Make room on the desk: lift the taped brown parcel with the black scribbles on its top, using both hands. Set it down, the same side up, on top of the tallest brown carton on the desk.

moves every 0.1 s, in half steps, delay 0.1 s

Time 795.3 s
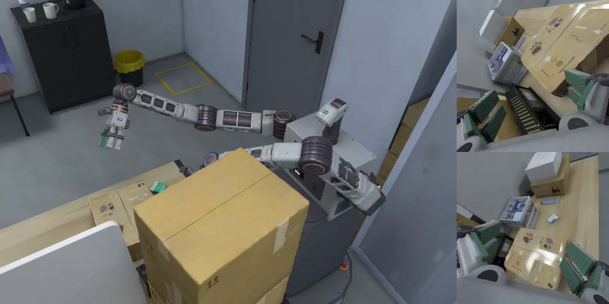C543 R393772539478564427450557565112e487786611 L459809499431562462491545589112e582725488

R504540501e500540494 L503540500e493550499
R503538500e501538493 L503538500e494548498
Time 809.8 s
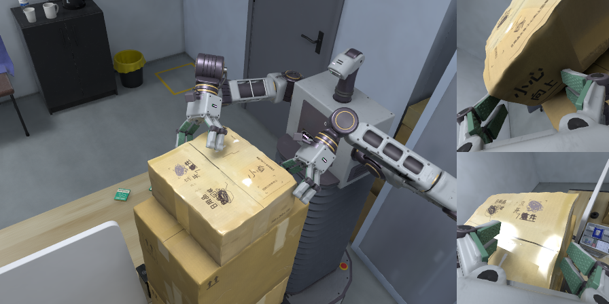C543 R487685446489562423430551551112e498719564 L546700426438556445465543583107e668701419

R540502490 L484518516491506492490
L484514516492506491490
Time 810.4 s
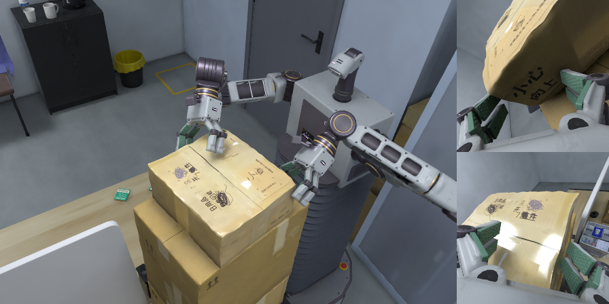C543 R487688447489562423430550551112e497721565 L546703427438555444464544583107e668702418

R513490498 L498508506492506491510
R488484514 L514504496
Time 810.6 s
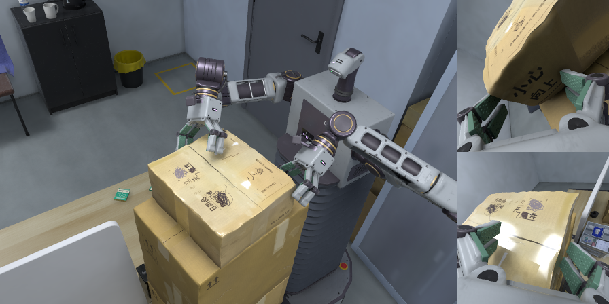C543 R487688447489563423430550551112e497721564 L546703427438555444464544583106e668703418

R470476535 L530498489
R461474556 L547480485
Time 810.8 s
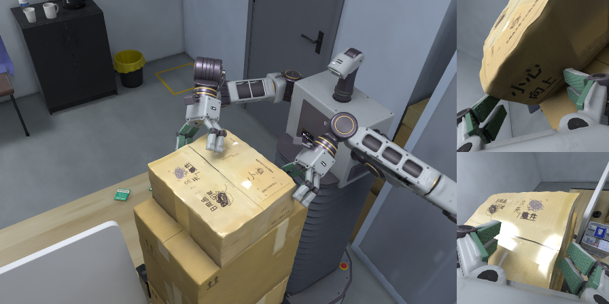C543 R486687448491562422431553549112e497721565 L547704426438556445467545583112e669704418

R467464577e485502530 L561462481
R474454593 L571448471e528542498
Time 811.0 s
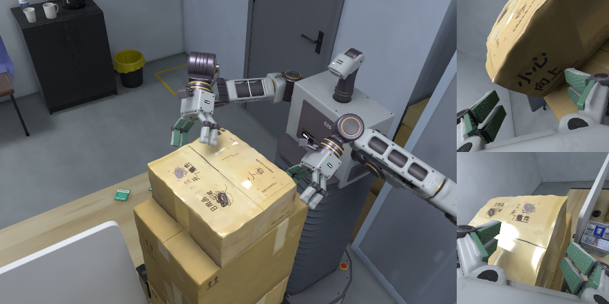C543 R482684452492561421432555549112e495721568 L552702424439556444468547582112e672707418

R483450598 L571440466e521540497
R491454594 L562444464
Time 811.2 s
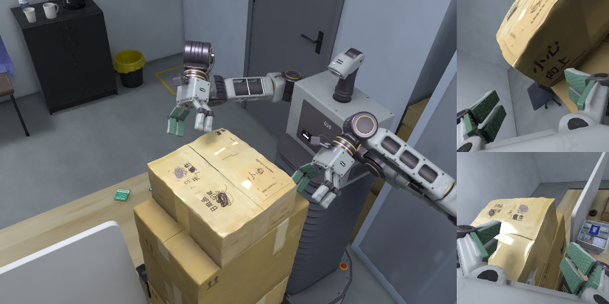C543 R479680462492560421433556549112e493721573 L559697421438556444469548582112e676712418

R494464576 L544452472
R495476553 L527464481
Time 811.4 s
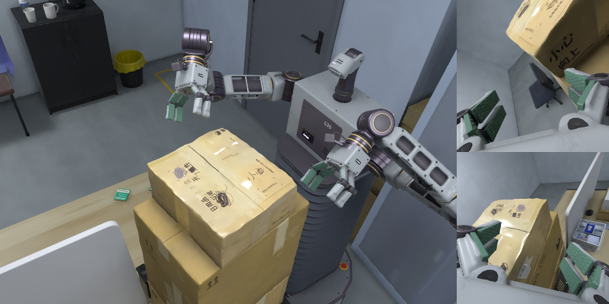C543 R478675472492560420433556549112e492720578 L566691417439556444469548582112e678715418

R498488527 L512480492
hold
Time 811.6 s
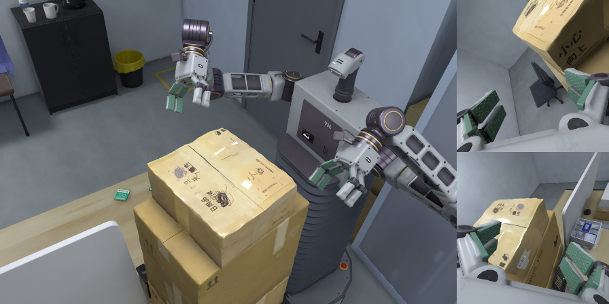C543 R477673477492560421433556549112e491719581 L569687414439556444469548582112e679716418

hold
hold
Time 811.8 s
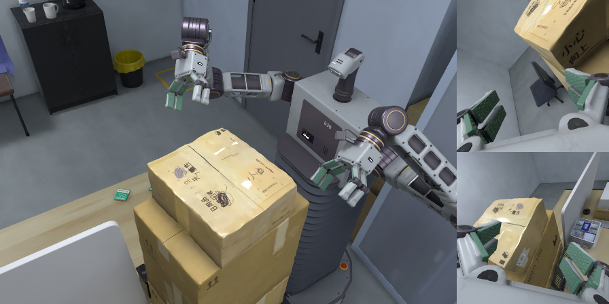C543 R477672478492560421433556549112e491719581 L570687414439556444469548582112e679716418

hold
hold
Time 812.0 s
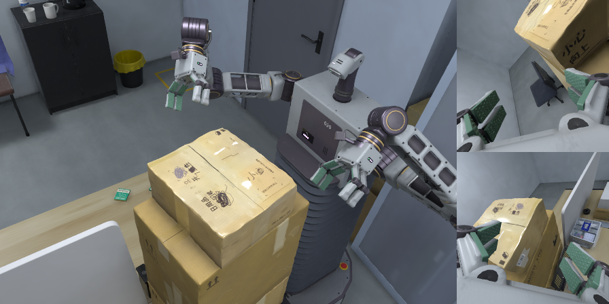C543 R477672478492561421433556549112e491719581 L570687413439556444468548582112e679716418

R499496507 L499496507
R497496510 L498496509
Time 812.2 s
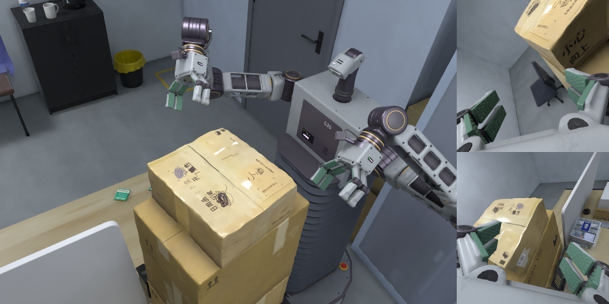C543 R477672478492561421433556549112e491719581 L570687414439556444468548582112e679716418

R498498512 L498496509
L501496508
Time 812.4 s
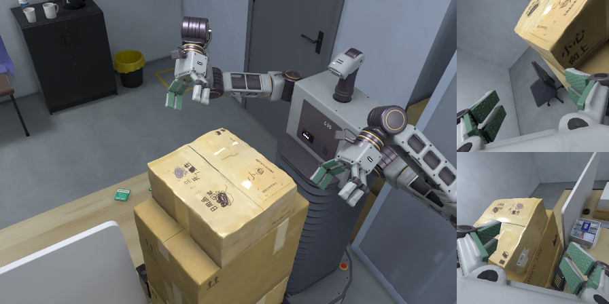C543 R477672479492561421433556549112e491719582 L569687414439556444468548582112e679715418

hold
L502496504
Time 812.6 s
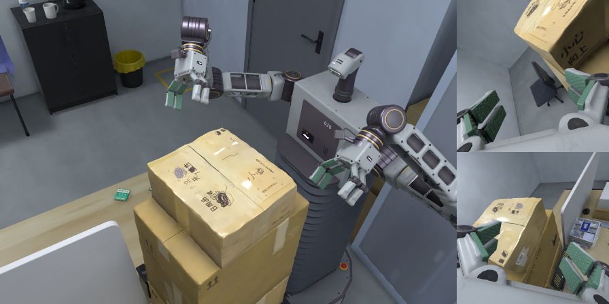C543 R477672479492561421433556549112e491719582 L569687415439556444468548582112e679715418

hold
hold
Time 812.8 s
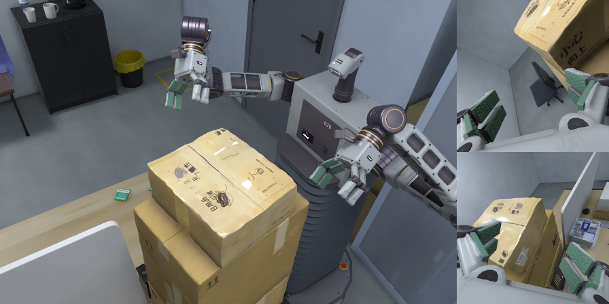C543 R477672479492561421433556549112e491719582 L569687415439556444468548582112e679715418

hold
hold
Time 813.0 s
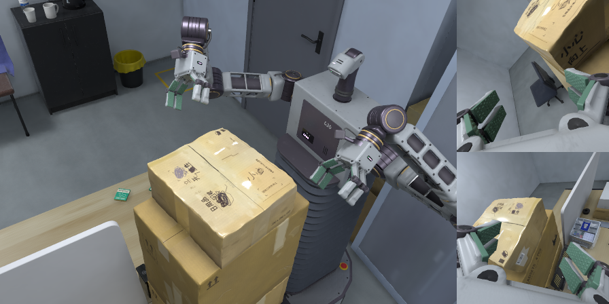C543 R477672479492561421433556549112e491719582 L569687414439556444468548582112e679715418

hold
hold
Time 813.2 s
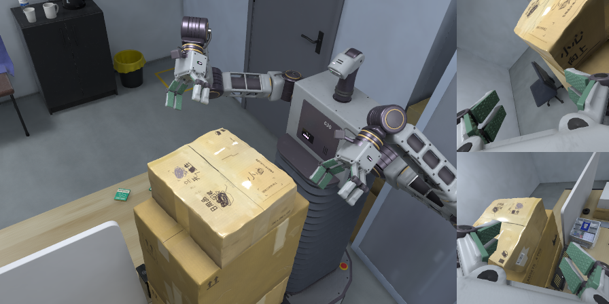C543 R477672479492561421433556549112e491719582 L569687415439556444468548582112e679715418

hold
hold
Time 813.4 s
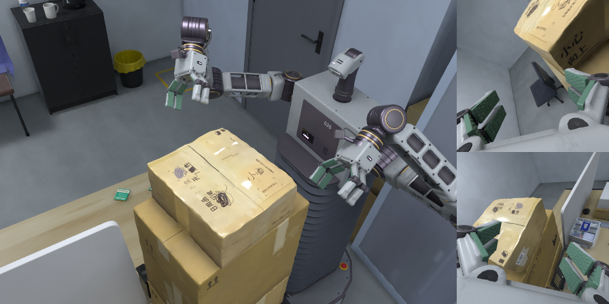C543 R477672479492561421433556549112e491719582 L569687415439556444468548582112e679715418

done
